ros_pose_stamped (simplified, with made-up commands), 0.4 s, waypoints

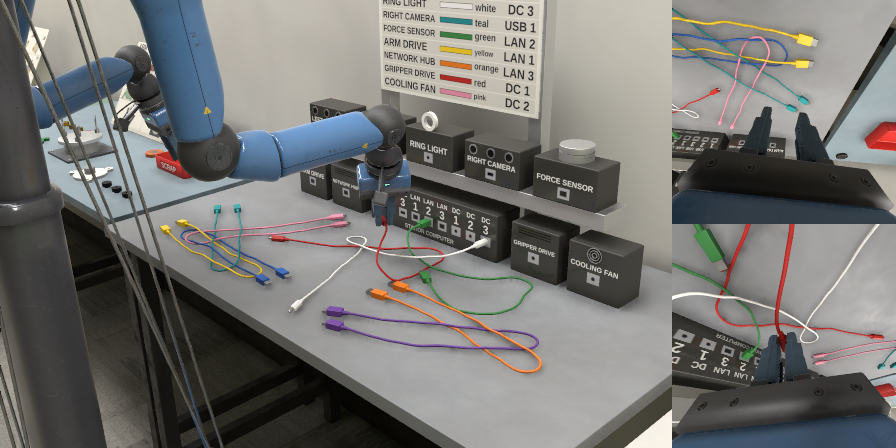R 488 -220 97, 26 30 -92, -80 60 -2, 11. L 306 226 175, 34 -5 -94, 13 99 0, 34. Base. Camera -470 -1243 654, 59 72 -38, 76 -65 -5
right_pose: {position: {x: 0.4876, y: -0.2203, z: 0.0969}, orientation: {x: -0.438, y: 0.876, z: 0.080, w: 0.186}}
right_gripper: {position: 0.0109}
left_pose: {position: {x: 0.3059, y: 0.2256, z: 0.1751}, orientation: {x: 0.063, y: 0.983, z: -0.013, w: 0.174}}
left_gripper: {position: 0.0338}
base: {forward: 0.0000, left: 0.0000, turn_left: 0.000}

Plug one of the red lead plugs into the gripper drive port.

right_pose: {position: {x: 0.5214, y: -0.3297, z: 0.0862}, orientation: {x: -0.239, y: 0.949, z: 0.035, w: 0.205}}
right_gripper: {position: 0.0000}
left_pose: {position: {x: 0.3059, y: 0.2254, z: 0.1751}, orientation: {x: 0.063, y: 0.983, z: -0.013, w: 0.174}}
base: {forward: 0.0000, left: 0.0001, turn_left: 0.000}
